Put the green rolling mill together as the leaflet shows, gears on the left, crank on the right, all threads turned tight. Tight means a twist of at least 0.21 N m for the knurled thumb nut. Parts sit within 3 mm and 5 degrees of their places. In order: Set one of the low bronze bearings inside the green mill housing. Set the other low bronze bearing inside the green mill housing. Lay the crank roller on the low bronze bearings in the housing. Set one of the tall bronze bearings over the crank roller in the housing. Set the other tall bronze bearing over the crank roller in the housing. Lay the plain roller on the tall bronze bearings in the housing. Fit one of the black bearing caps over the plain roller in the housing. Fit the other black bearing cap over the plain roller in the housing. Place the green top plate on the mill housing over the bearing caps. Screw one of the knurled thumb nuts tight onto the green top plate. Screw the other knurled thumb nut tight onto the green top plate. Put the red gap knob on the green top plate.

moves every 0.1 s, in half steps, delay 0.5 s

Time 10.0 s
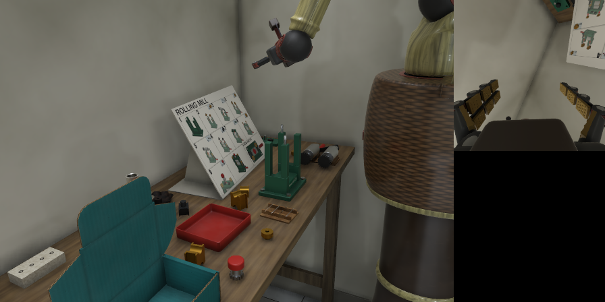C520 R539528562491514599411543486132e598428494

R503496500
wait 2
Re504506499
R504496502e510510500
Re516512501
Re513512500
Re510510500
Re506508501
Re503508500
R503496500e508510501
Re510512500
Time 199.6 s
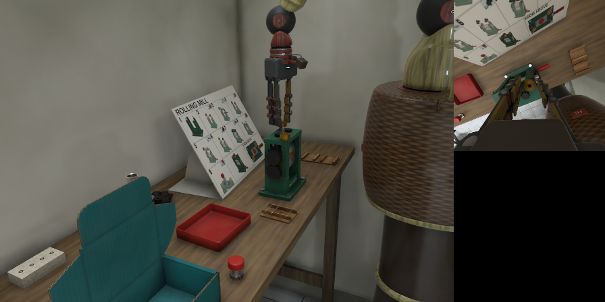C520 R539572519500600500562500579039e601420504

R503496500500380500500
R503496500501382502500
R503496500498382501500
R503496500498380501500
R501496502498380501500
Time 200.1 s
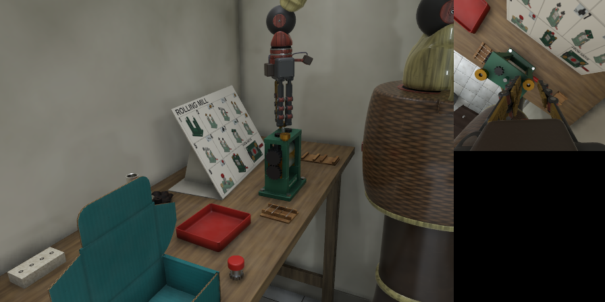C520 R539572519500600499458501591039e601420504

R503498500500380500500
R503498500500382500476
R503498500498382501500
R503496500498390501500
R506496501498430501500
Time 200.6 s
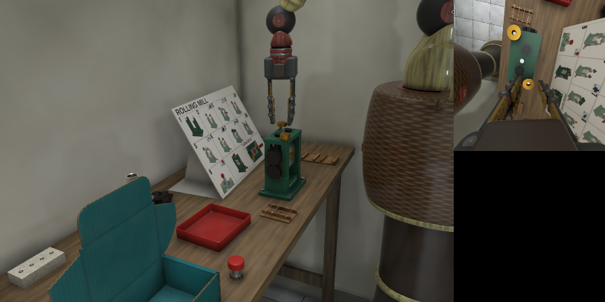C520 R539572519500600500400500504039e600419504

R506498501500480500500
R504498502500542500500
R504498502500592500500
R503498500500614500500
R503498500502618499500
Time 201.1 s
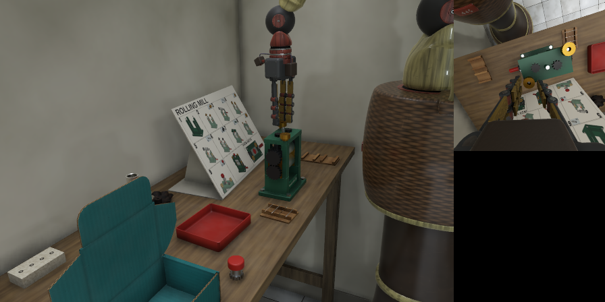C520 R539572519500600500445500416031e600419504

R502498499502618499500
R500498500502616499500
R499498498500616500500
R497498500500618500500
R497498500500618500500
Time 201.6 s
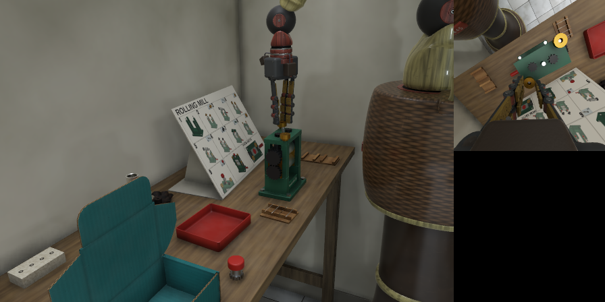C520 R539572519500600500407500463026e600419505

R496498501500616500500
R496498501501616502500
R494498502501618502500
R494498502502618503500
R492498503502618503500
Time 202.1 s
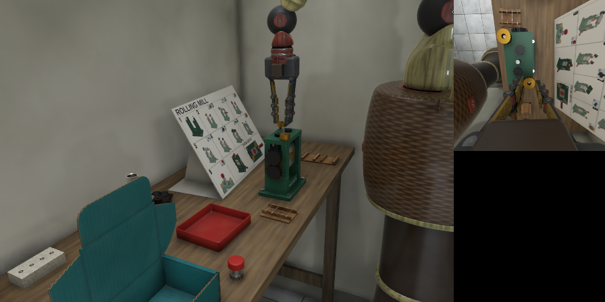C520 R540572519501600500423500564026e599419505

R494498505502618503500
R494498505504616502500
R495498506504616502500
R496498508504618502500
R496498508503618500500
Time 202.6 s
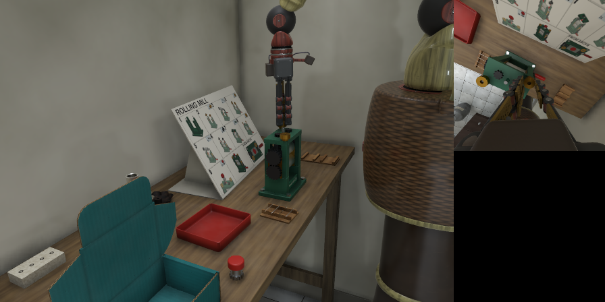C520 R540572518501600499520500598026e599418505

R496498508503616500500
R497498510503616500500
R499498508503618500500
R499498508504618499500
R502498509504616499500
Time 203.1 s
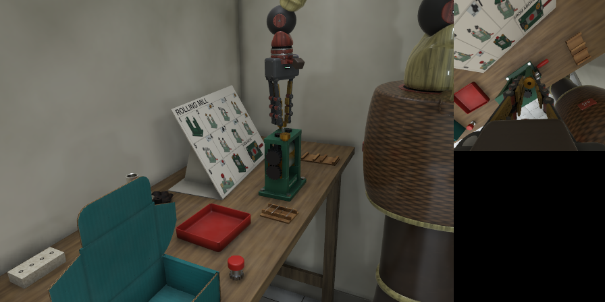C520 R540572518501600499596500529026e598418505

R502498509504616499500
R503498508503612500513
R502498506503584500500
R504498505503550500500
R504498505503522500500
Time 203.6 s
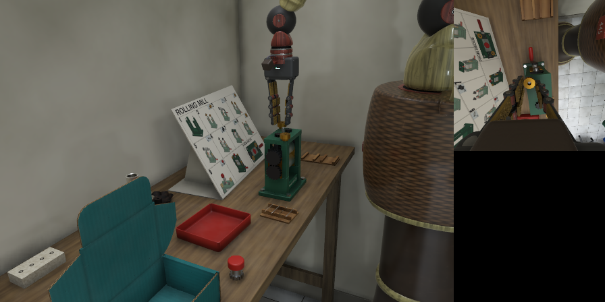C520 R539572518500600499571499429026e598418505

hold
hold
hold
hold
hold
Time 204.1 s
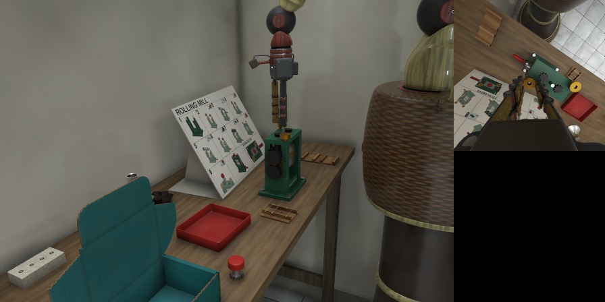C520 R539572519500600499504499400031e598418505

hold
hold
hold
R503498500500452500500
R503498500500402500500
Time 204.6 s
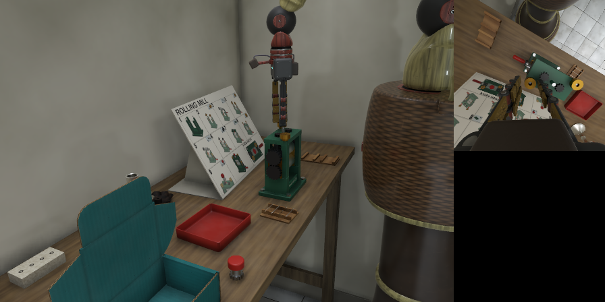C520 R539572519500600500503500400039e598418505

R503496500500382500500
R503496500498380501500
R503496500498380501500
R504498502500380500500
R504496502500380500500
R503496500500380500500
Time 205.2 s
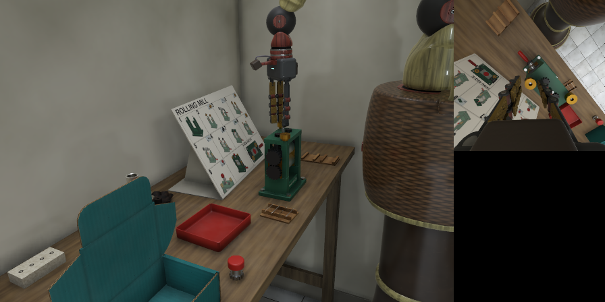C520 R539572519500600500556500417039e598418505

R503496500498382501500
R503498500498382501500
R503498500500380500500
R503498500500380500500
R503496500500380500500
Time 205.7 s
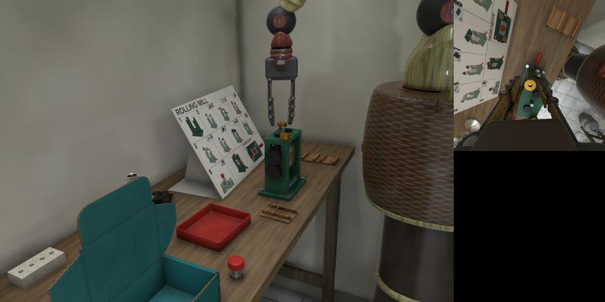C520 R539572519500600500599500513039e598417505

R504496502500380500500
R504498502500380500500
R503498500498380501500e497506500
R503498500498380501500
R504496499500380500500
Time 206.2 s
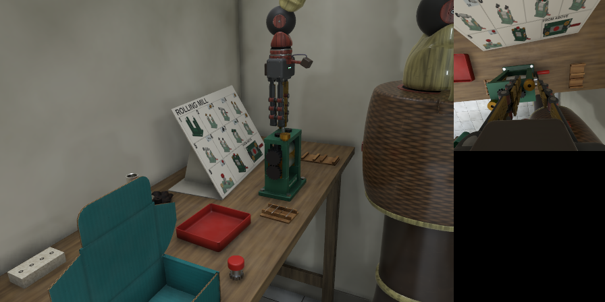C520 R539572519500600500533500594039e598417505

R503496500500380500500
R503498500500382500500
R501498502498382501500
R503496500498380501500
R504496502498380501500
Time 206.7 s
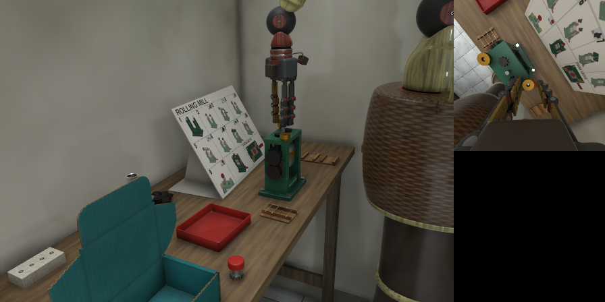C520 R539572519500600500431500572039e598418505

R503496500500380500476
R503498500500380500500
R503498500498388501500
R503496500498430501500
R503496500500482503500
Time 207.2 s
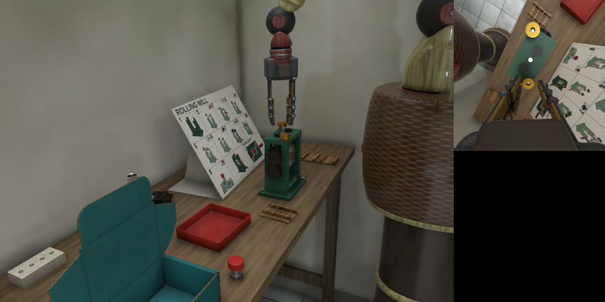C520 R539572519500600500404500471039e598417505

R503496500501544502500
R504498502500592500500
R503496500500612500500
R503496500500616500500
R500496500502618499500
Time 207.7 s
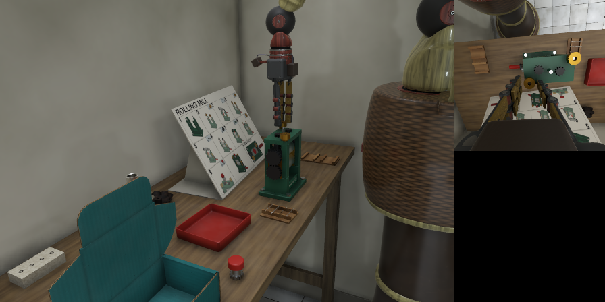C520 R539572519500600500449500414031e598417505

R500496500500618500500
R500496500500616500500
R497496500500618500500
R497496500500618500500
R496496501498616501500
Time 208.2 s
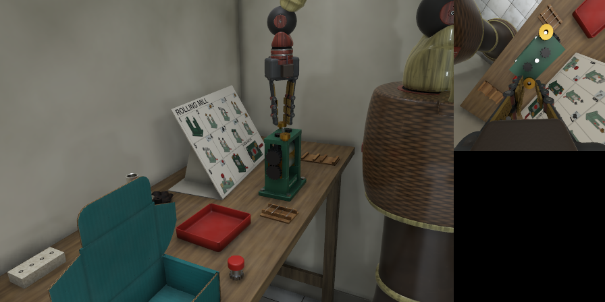C520 R539572519500600500400500493026e597417505

R496496501500616503500
R494496502501618502500
R494496502501618502500
R495496504501618502500
R494496505502618503500
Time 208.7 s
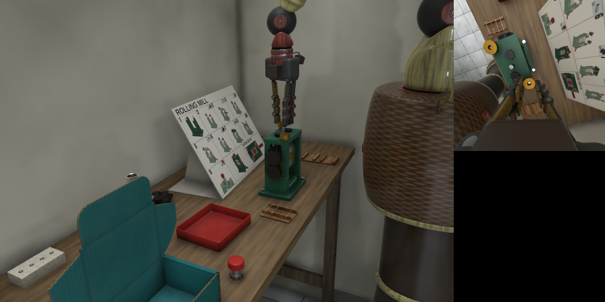C520 R540572519501600500447500584026e597417505

R494496505504616502500
R495496506504616502500
R495498506504618502500
R496498508504618502500
R496498508503616500500
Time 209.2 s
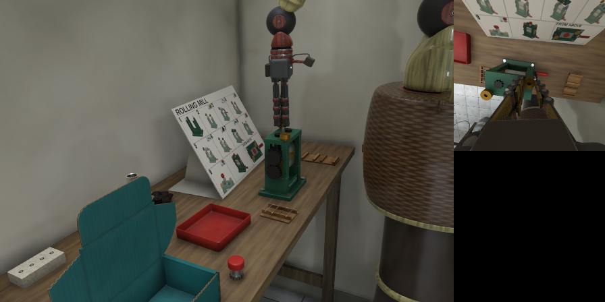C520 R540572518501600499550500587026e596417505

R499498508503616500500
R499498508503618500500
R499498508504618499500
R500498507504616499500
R500498507503616500500
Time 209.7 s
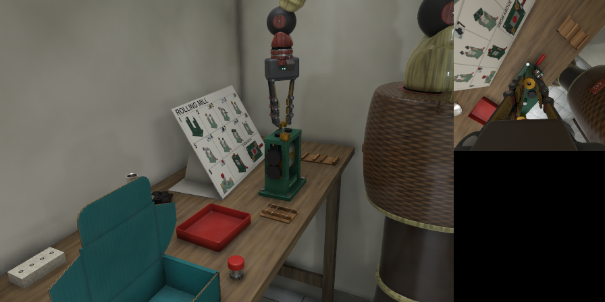C520 R540572518500600499600500498026e596417506

R500498507503612500513
R502498506503584500500
R502498506503550500500
R502496506503522500500
hold
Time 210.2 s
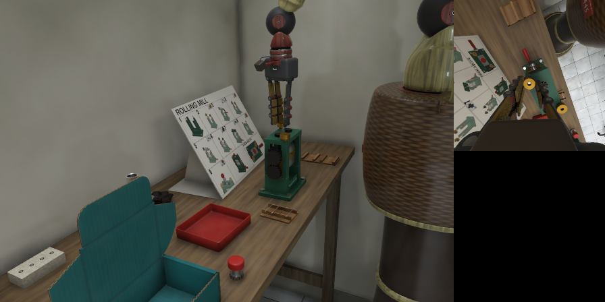C520 R539572518500600499546499411026e596417506

hold
R504498499
hold
hold
hold
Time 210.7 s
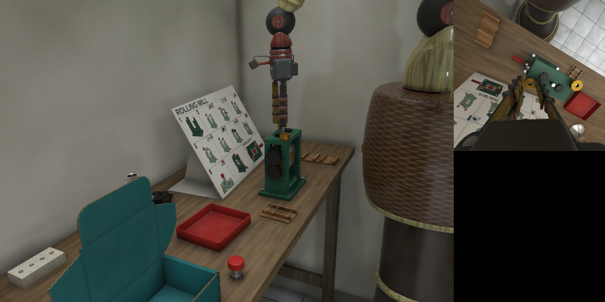C520 R539572519500600499504499400035e596417506

hold
hold
hold
R503496500498454501500
R503496500498408501500
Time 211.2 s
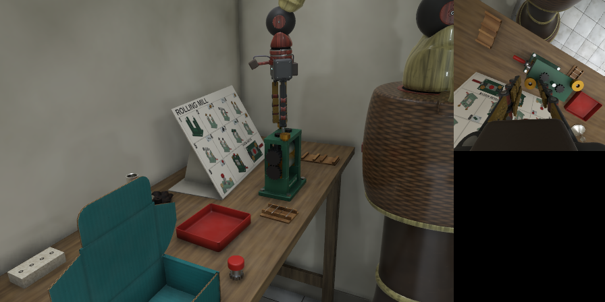C520 R539572519500600500504500400039e596417505

R503496500500388500500
R503498500500386500500
R503498500498386501500
R503498500498388501500
R503496500498388501500
R503496500498386501500
R504496502498386501500
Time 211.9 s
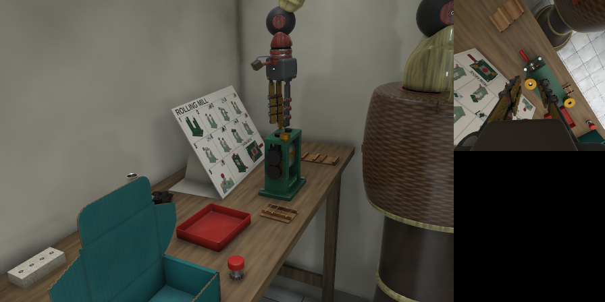C520 R539572519500600500563500422039e596417505

R504496502500386500500
R503496500500386500500
R503498500498386501500
R501498502498388501500
R501498502498388501500
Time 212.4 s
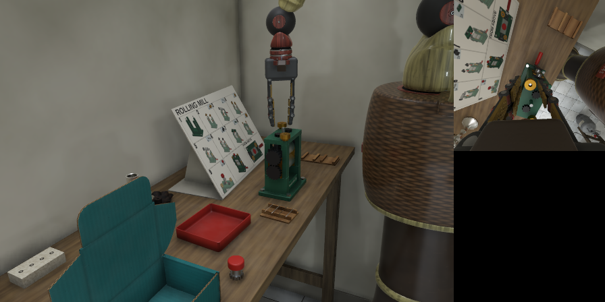C520 R539572519500600500599500516039e596417506

R503496500501386502500
R503496500501386502500
R503496500500386500500
R503498500498386501500
R503498500498388501500
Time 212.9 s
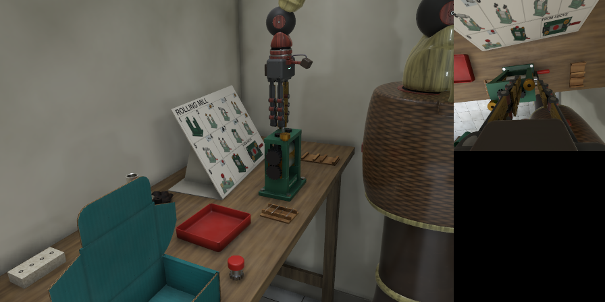C520 R539573519500600500536500593039e596417506

R504496502500388500476
R503496500500386500500
R503496500498394501500
R503498500498434501500
R503496500500482500500
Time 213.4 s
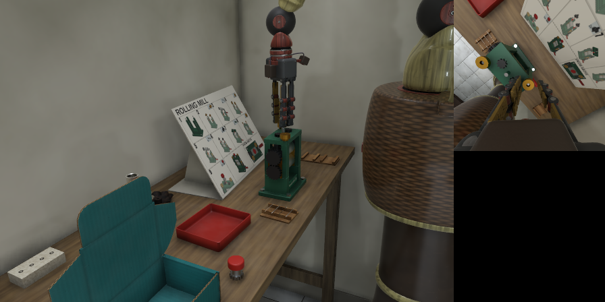C520 R539573519500600500437500578039e596416506

R501496502500544500500
R500496503501592502500
R498496501501614502500
R498496501500618500500
R498496501500618500500
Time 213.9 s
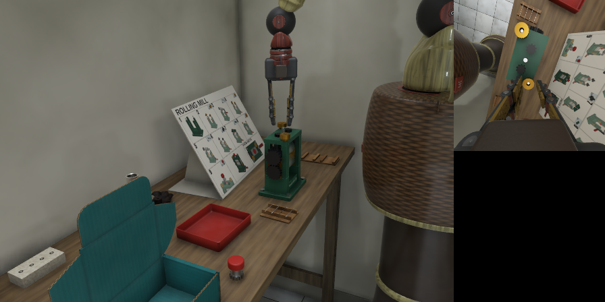C520 R539573519500600499400500508027e595416506

R497496502501618502500
R497496502501620502500
R497496502501620502500
R497496502503618500500
R495496504503618500500
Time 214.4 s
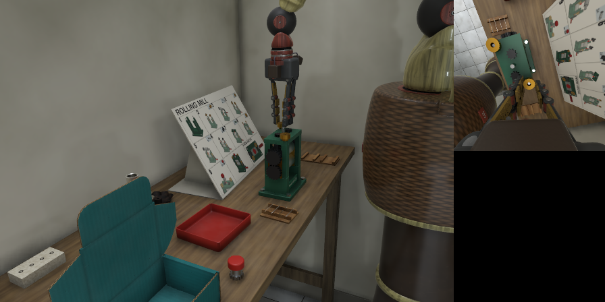C520 R540573519500600500441501580026e595416506

R496496505501618502500
R496494505502620503500
R496494505504620502500
R496494505503618500500
R496494505503618500500
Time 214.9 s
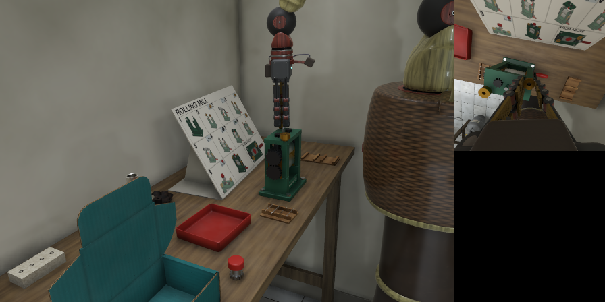C520 R540573518501600500542500591026e595416506

R498494504503614500500
R498494504502588503500
R498494504502556503500
R499494506501528502500
hold
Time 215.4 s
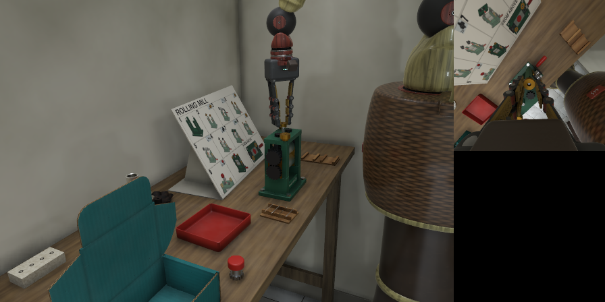C520 R540573518501600499600499507026e594416506

R498494504501506502500
hold
hold
R498494504501502502512
hold
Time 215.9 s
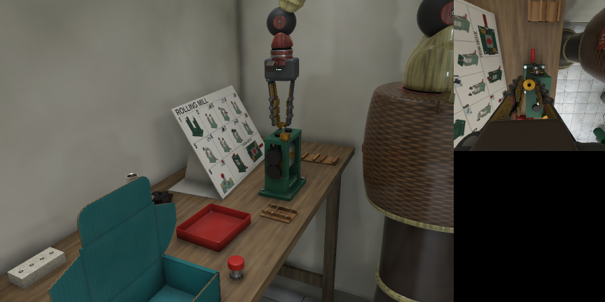C520 R540573519501600499589499455026e595416506

hold
hold
hold
hold
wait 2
R504494499500500500520
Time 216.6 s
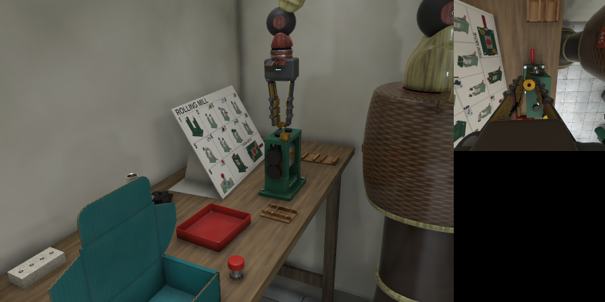C520 R539573519501600500589499454029e595416506

R503474500
R502452496501500504500
R495448476508492514500
R488460454515484524500
R481476434520478530500
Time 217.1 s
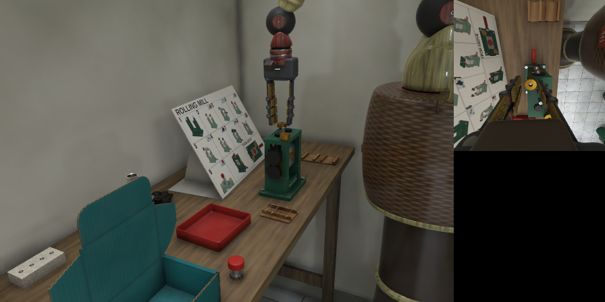C520 R539572519500600500589500454041e595416506

R476486421521472534500
R472496413520466533500
R473500410518464531500
R472502409519460528500
R472504403518454524500
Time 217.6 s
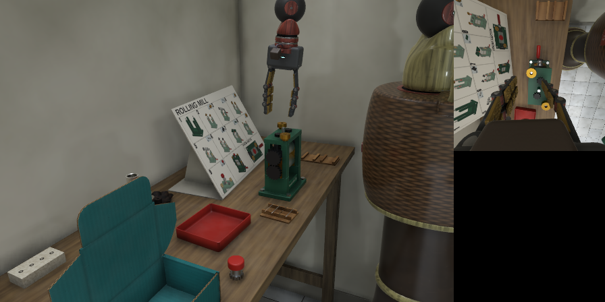C520 R536562510484598509591518464058e608410498

R469508398519452518500
R466514395518450511500e492544479
R468516397519448506500
R470518397521446502500e456518465
R472518396521444502500e450516460
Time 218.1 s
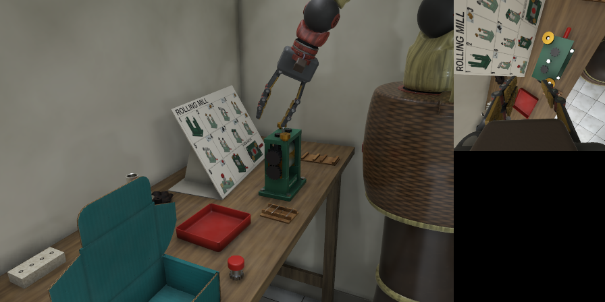C520 R528563485455588516589546502058e626424491

R473522398521444502500
R473526400521446502500
R473528400523448500500
R471532402522448499500
R472536403522450499500
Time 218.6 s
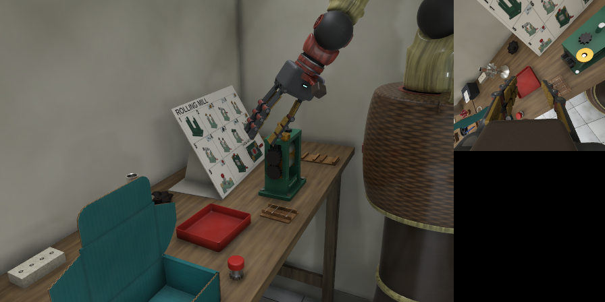C520 R519568457444583508573545551058e619432483

R472540406523452500500
R473546408523454500500
R474554412523458500500
R476562421524464502500
R480568433522468503500
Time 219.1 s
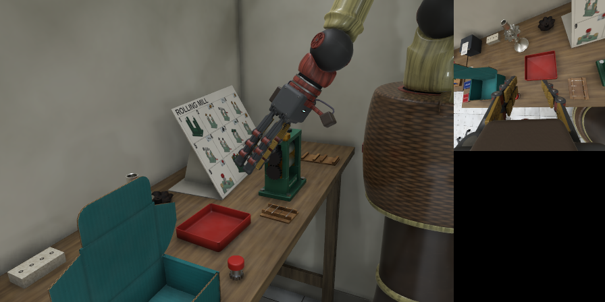C520 R511576430443582499540529587058e605439469

R487572452520474503500
R492566473515482504500
R497554492510490503500
R498538501504496502500
R501518504501498502500
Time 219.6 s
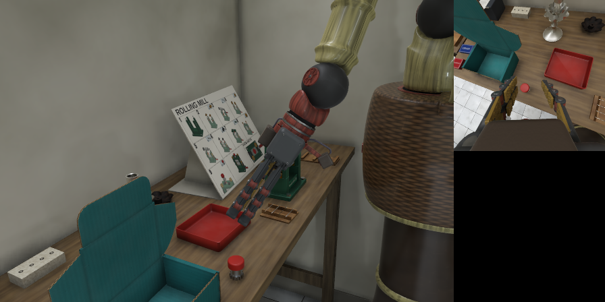C520 R505592406444583497507508599058e591452451

hold
hold
hold
hold
hold
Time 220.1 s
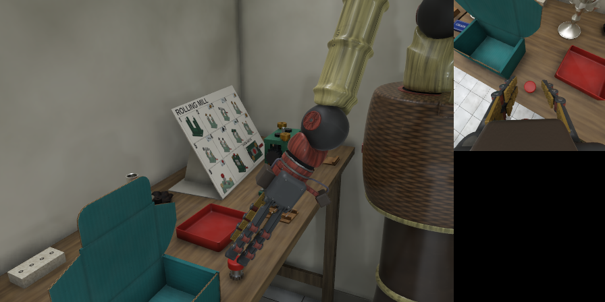C520 R503605402443582499498500600058e588463445

R500496503
hold
R502496503
hold
hold
R504512499
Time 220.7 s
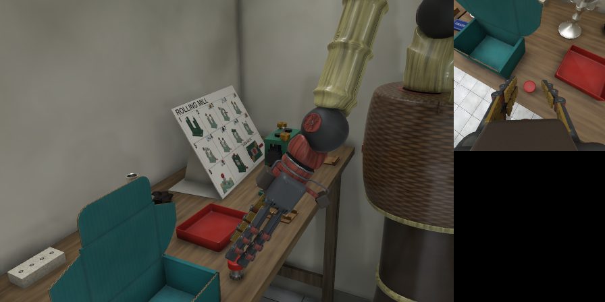C520 R503605402443582499497500600058e588463445

R503526498
R504532499
R503526500
R504520502
R504512502
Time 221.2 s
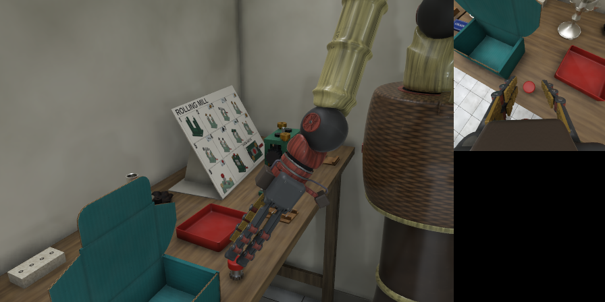C520 R503606403443582499497500600058e587464445

R503504500
hold
hold
R503496500500500500463
hold
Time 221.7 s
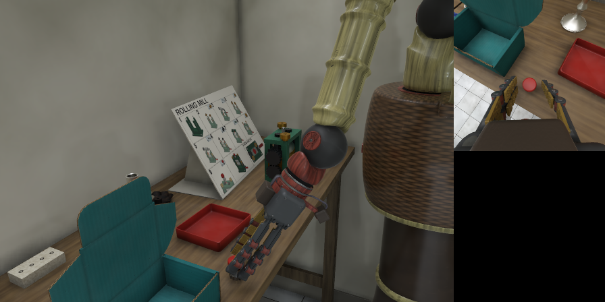C520 R503614402443582499498500600058e587471444

hold
R502496503
hold
hold
hold
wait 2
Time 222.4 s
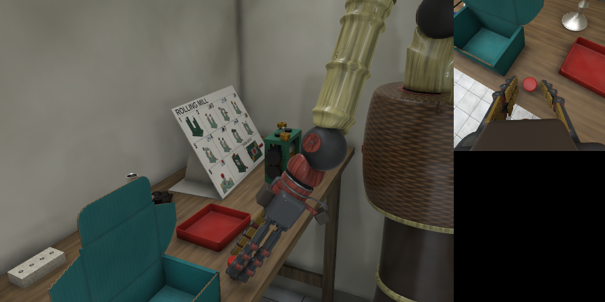C520 R503614402443582499497500600048e586471444

hold
hold
hold
R504466502498500501500
R505432504
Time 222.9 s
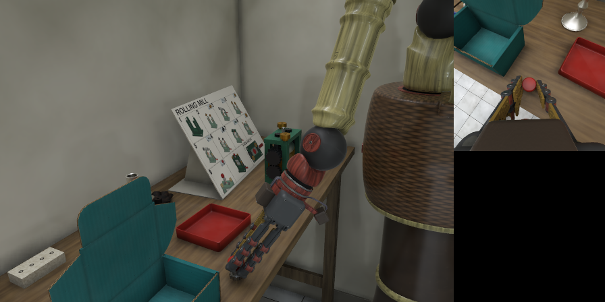C520 R503614402443582499497500600032e586471444

R508404514494502502500
R513398530493504500500e521420532
R519400548493506500500
R522406559494506502500
R530424573496508501500
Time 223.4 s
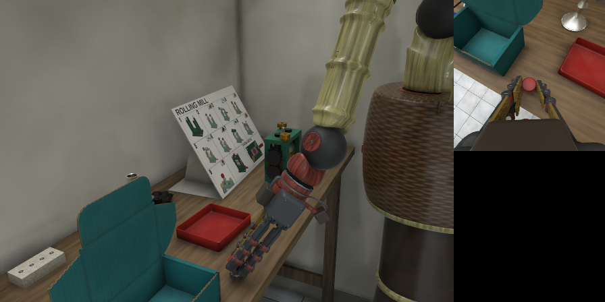C520 R503610402442582498497500600032e588466446

R530426577497508500500
R532432586499510498500
R533438590500510497500
R535444594502512496500
R536448595503512498500
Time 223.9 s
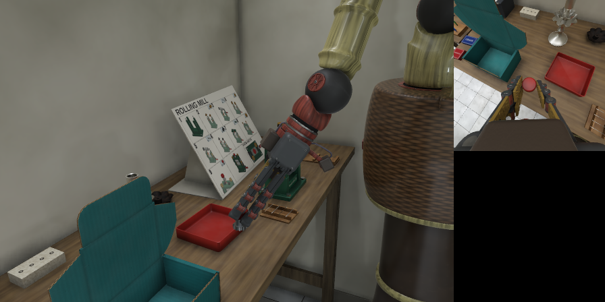C520 R507586413441581495501507600032e599446460

R538454597505514496500
R539456598505514496500
R539460598506514495500
R538464601508514497500
R540468603508514497500
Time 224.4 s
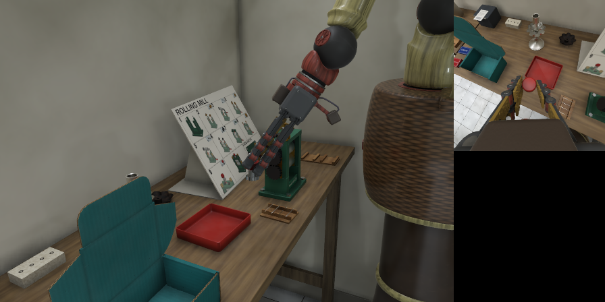C520 R516570436443582498509508599032e612431476

R541470604508514497500
R541474604508512497500
R541478604509512498500
R541484604507510500500
R538490601506510501500
